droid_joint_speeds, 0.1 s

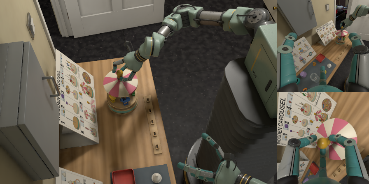R joints 55 48 -59 108 65 -99 -90, 606 -300 251, 61 -13 -78, -77 10 -62, 39, tips 0 -28 147, 24 14 147, -23 13 146. L joints 10 40 27 138 -118 89 -105, 424 250 451, 67 -70 -25, -61 -71 34, 142, tips 0 82 147, 71 -41 147, -71 -41 147. Torso joints 454. Base. Camera 649 609 1406, -8 -56 -82, -99 17 -2

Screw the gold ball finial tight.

[0.33, -0.12, -0.13, -0.45, 0.73, -0.23, -0.83, 0.73, 0.000, 0.000, 0.000, 0.000, 0.000, 0.000, 0.000, 0.000, 0.000, 0.00, 0.00, 0.00, 0.00, 0.00, 0.00, 0.00, 0.00, 0.000, 0.000, 0.000, 0.000, 0.000, 0.000, 0.000, 0.000, 0.000, 0.000, 0.000, 0.000, 0.00]
